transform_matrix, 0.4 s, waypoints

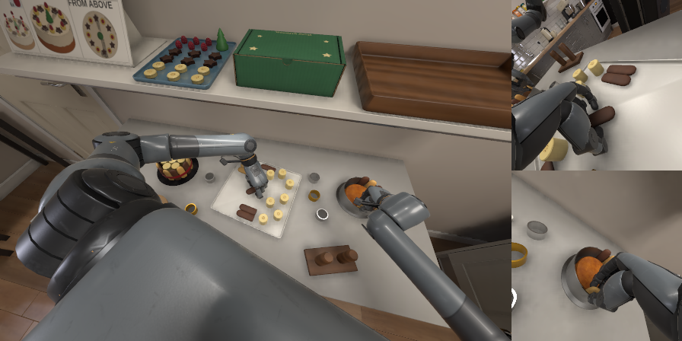R 520 -184 68, -2 -4 -100, 100 4 -3, 8, tips 17 34 124, 25 58 125, 6 59 125, -13 40 64. L 407 210 3, 0 0 -100, 38 92 0, 19, tips 17 -22 108, 26 -71 109, 6 -43 75, -13 -40 66. Base. Head 30 56. Camera 112 36 660, 48 28 -83, 50 -87 0
right matrix: -0.039 0.999 -0.024 0.520 0.999 0.039 -0.036 -0.184 -0.035 -0.025 -0.999 0.068; gripper: 0.008; thumb: 0.017 0.034 0.124; index: 0.025 0.058 0.125; middle: 0.006 0.059 0.125; ring: -0.013 0.040 0.064
left matrix: -0.924 0.381 -0.003 0.407 0.381 0.924 -0.001 0.210 0.002 -0.002 -1.000 0.003; gripper: 0.019; thumb: 0.017 -0.022 0.108; index: 0.026 -0.071 0.109; middle: 0.006 -0.043 0.075; ring: -0.013 -0.040 0.066
base: 0.000 0.000 0.000
head: 0.525 0.976

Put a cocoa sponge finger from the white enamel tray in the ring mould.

right matrix: -0.040 0.999 -0.024 0.520 0.999 0.039 -0.034 -0.184 -0.033 -0.026 -0.999 0.069; gripper: 0.007; thumb: 0.017 0.033 0.124; index: 0.025 0.057 0.125; middle: 0.006 0.058 0.125
left matrix: -0.924 0.381 -0.002 0.408 0.381 0.924 -0.001 0.210 0.002 -0.002 -1.000 0.003; gripper: 0.012; thumb: 0.017 -0.027 0.108; index: 0.025 -0.066 0.109; middle: 0.006 -0.044 0.074
